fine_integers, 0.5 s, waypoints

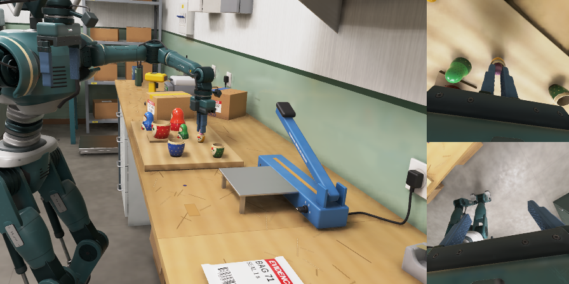R 313 -365 1222, 0 0 -100, 0 -100 0, 110. L 519 281 957, 0 0 -100, 70 -71 0, 12. Base. Camera 813 -1259 1373, -15 95 -28, 98 17 5
31263,-36488,122218,-31415,-19,-6,11000,51926,28058,95692,29059,11935,-49,1225,0,0,0

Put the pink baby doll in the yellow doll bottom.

31257,-36491,122216,-31417,-19,-4,11000,51901,28088,95023,29035,11992,-36,811,-8,4,0
